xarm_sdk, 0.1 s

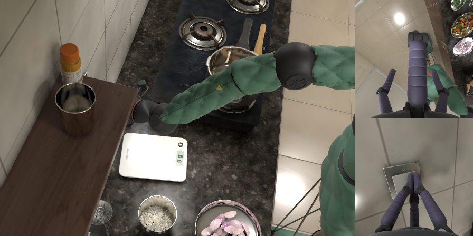R 22 -900 318, -32 -88 -34, -38 45 -81, 2. L 567 -70 452, 0 0 -100, 0 -100 0, 102. Camera 753 -612 1297, -60 -4 -80, -21 97 11
right.set_servo_cartesian([22.3, -900.3, 317.7, -112.9, -28.3, 171.7])
right.set_gripper_position(17)
left.set_servo_cartesian([567.4, -70.3, 452.1, -179.9, 0.1, 0.0])
left.set_gripper_position(850)

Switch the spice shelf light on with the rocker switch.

right.set_servo_cartesian([28.5, -872.6, 326.4, -113.1, -29.8, 172.8])
right.set_gripper_position(2)
left.set_servo_cartesian([567.2, -72.2, 452.1, -179.9, 0.1, 0.0])
